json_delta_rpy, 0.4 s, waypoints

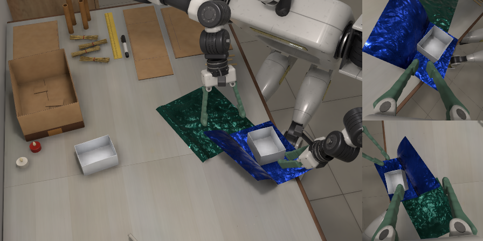R 573 -2 179, 27 31 -91, 74 -67 -1, 111. L 545 219 78, -10 -61 -79, -99 16 1, 23. Camera 1562 523 1422, -55 -38 -75, -55 84 -3

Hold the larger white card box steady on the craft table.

{"right": {"position": {"x": -0.1, "y": 0.1, "z": 0.1}, "rotation": {"roll": 0.0, "pitch": 0.1, "yaw": 0.0}}, "left": {"position": {"x": 5.8, "y": 3.8, "z": -60.5}, "rotation": {"roll": 0.3, "pitch": -0.5, "yaw": -0.9}}}
